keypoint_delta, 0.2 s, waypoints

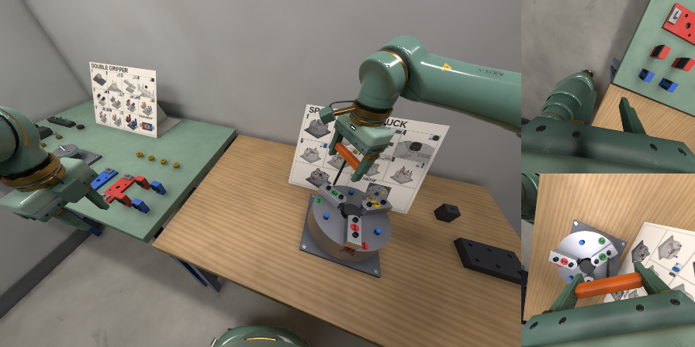R 212 299 323, -1 100 1, -28 -1 96, 89. L -373 342 200, 0 100 -1, 18 1 98, 42. Base. Camera 538, 0 72 69, 100 0 0

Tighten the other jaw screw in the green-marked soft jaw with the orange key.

R497501506527500525471500473 L499500499502499502503500502 B500500500
